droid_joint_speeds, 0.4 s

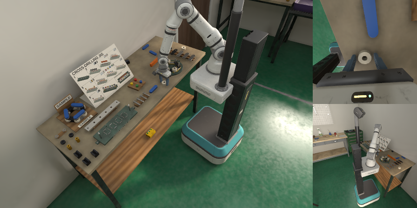R joints -47 34 129 1 17 -45, 329 294 17, 0 1 -100, 100 2 0, 54. Torso joints 540. Base. Camera -546 1135 1136, 51 -43 -75, -71 -70 -8

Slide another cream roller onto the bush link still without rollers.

[0.00, 0.01, 0.00, 0.00, 0.00, -0.03, 0.73, 0.000, 0.000, 0.000, 0.000]
